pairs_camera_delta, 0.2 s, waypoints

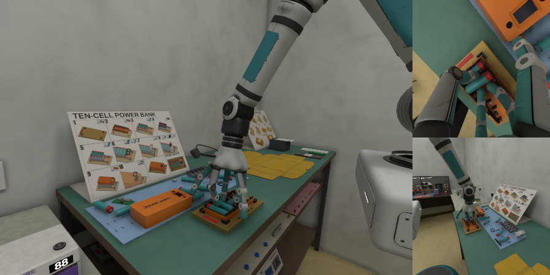R 44 174 561, -17 98 -1, 69 13 71, 26, tips 0 -22 146, 89 -29 145, 11 16 146, -13 17 146, -89 -29 145. Base. Camera 305, 3 -99 -16

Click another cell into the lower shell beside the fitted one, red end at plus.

position x=+0 y=+0 z=+0 grip=+3 thumb thumb_x=+0 thumb_y=-5 thumb_z=+2 index index_x=+1 index_y=+0 index_z=+0 middle middle_x=+0 middle_y=+0 middle_z=+0 ring ring_x=+0 ring_y=+0 ring_z=+0 little little_x=+0 little_y=+0 little_z=+0 | base forward=+0 left=+0 turn_left=+0.0
